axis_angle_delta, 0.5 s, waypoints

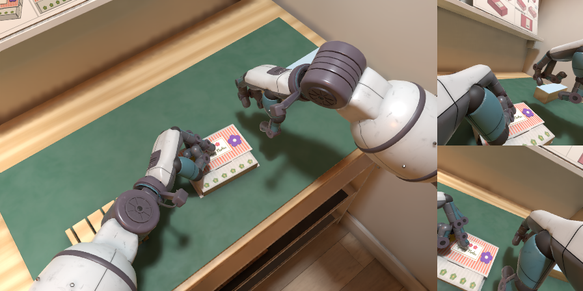R 659 -169 906, 5 14 -99, 99 -13 3, 31, tips 24 22 136, 24 94 138, 9 54 92. L 677 -51 865, -8 -78 -62, -91 32 -27, 0, tips 30 -55 100, 26 -61 154, 9 -54 93. Base. Camera 301 190 1579, 44 -31 -84, -61 -79 -2

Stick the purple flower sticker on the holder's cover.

right position: 0.0 0.0 0.0; gripper: 3.1; thumb: 0.0 0.0 0.0; index: 0.0 0.0 0.0; middle: 0.0 0.0 0.0
left position: 0.3 1.5 -1.9; rotation: -0.94 0.22 -0.26 0.2; thumb: 0.0 0.0 0.0; index: 0.0 0.1 0.0; middle: 0.0 0.0 0.0
base: 0.0 0.0 0.0
